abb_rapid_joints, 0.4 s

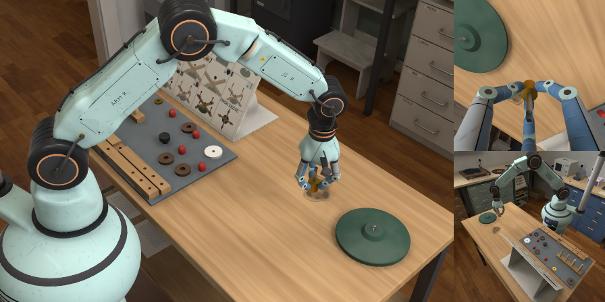R joints 45 39 87 4 51 -144, 396 -396 115, -1 2 -100, -12 99 2, 22, tips 0 -19 146, 17 9 146, -17 9 146. Torso joints 317. Base. Camera -504 -771 1039, 62 44 -65, 57 -82 -1
MoveAbsJ [45.0,39.0,87.4,4.5,51.5,-144.5], vmax, fine, tool0;
g_MoveTo 22.2;
Set_thumb [0.0,-19.4,146.0];
Set_index [16.7,9.2,146.5];
Set_middle [-16.6,8.8,146.2];
Set_torso [317.0];
Set_base [0.0,0.0,0.0];

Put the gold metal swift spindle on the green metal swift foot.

MoveAbsJ [51.5,54.1,58.3,4.0,65.3,-160.1], vmax, fine, tool0;
g_MoveTo 7.4;
Set_thumb [0.0,-7.0,140.4];
Set_index [-0.4,-0.3,137.0];
Set_middle [0.6,-0.3,136.9];
Set_base [-0.1,0.2,0.0];
